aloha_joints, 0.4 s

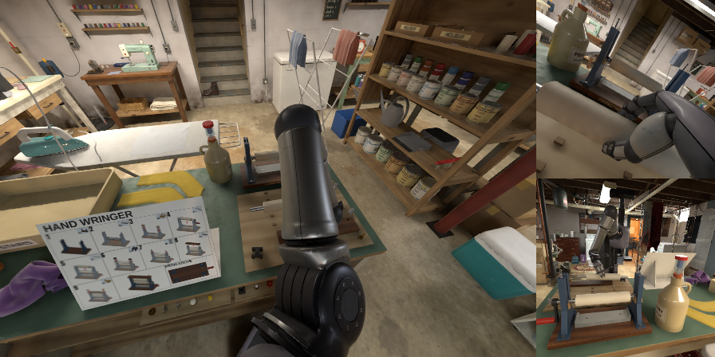R joints 132 41 -60 130 -42 81 42, 261 -472 115, 49 2 -87, 59 -74 31, 37, tips 13 13 105, 20 62 105, 5 64 105, -9 36 49. Torso joints 828. Base. Head -56 46. Camera 96 -71 683, 39 -58 -72, -83 -56 0
[2.298, 0.714, -1.046, 2.274, -0.742, 1.405, 0.735, 0.47, 0.013, 0.013, 0.105, 0.020, 0.062, 0.105, 0.005, 0.064, 0.105, -0.009, 0.036, 0.049, 0.828, 0.000, 0.000, 0.000, -0.973, 0.797]

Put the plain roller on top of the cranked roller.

[2.444, 0.408, -1.261, 2.219, -0.924, 1.271, 1.104, 0.28, 0.016, 0.038, 0.099, 0.019, 0.052, 0.103, 0.004, 0.053, 0.102, -0.009, 0.036, 0.048, 0.829, 0.000, 0.000, 0.000, -0.973, 0.797]
